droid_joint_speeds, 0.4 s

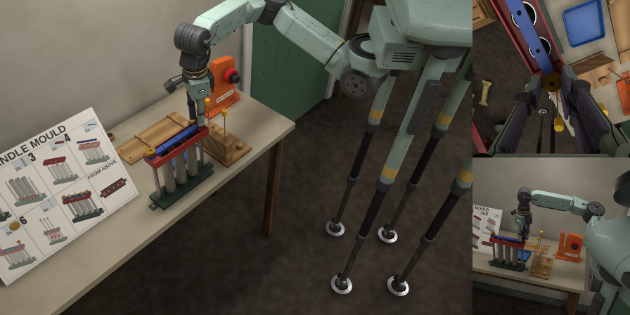R joints 33 111 -81 95 -67 96 39, 700 161 233, -1 0 -100, 44 -90 -1, 25. Torso joints 609. Base. Camera 525 1042 1003, 5 -69 -73, -100 -8 1

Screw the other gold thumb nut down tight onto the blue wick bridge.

[0.02, 0.08, -0.07, 0.01, 0.07, -0.09, 0.70, 0.90, 0.000, 0.000, 0.000, 0.000]
